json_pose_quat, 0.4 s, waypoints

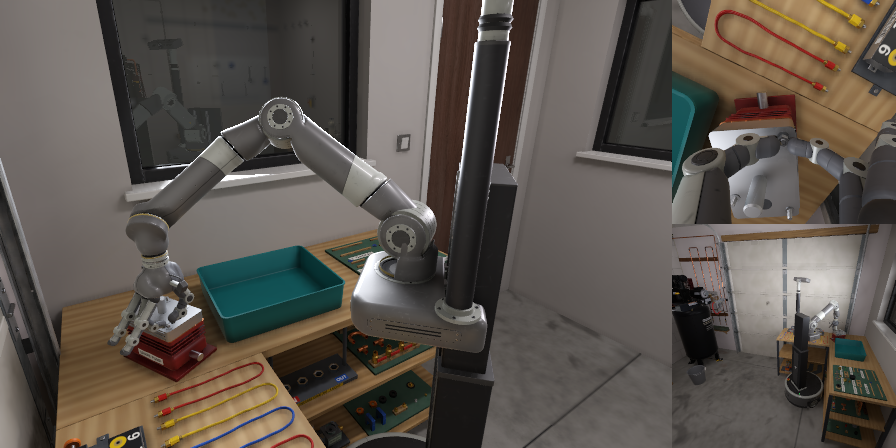R 648 153 156, 0 0 -100, 35 94 0, 8, tips 0 -17 158, 30 123 159, 0 14 160, -30 122 160. Base. Camera 9 858 753, 24 -90 -35, -97 -25 0
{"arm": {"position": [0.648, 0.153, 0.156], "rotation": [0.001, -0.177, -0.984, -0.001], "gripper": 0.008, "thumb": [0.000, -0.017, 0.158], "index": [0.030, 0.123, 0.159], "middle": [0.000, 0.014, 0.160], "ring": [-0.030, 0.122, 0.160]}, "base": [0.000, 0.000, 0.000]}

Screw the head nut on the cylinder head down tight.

{"arm": {"rotation": [0.001, -0.146, -0.989, -0.001], "gripper": 0.001, "thumb": [0.000, -0.015, 0.156], "index": [0.030, 0.122, 0.159], "middle": [0.000, 0.008, 0.158], "ring": [-0.030, 0.122, 0.158]}}
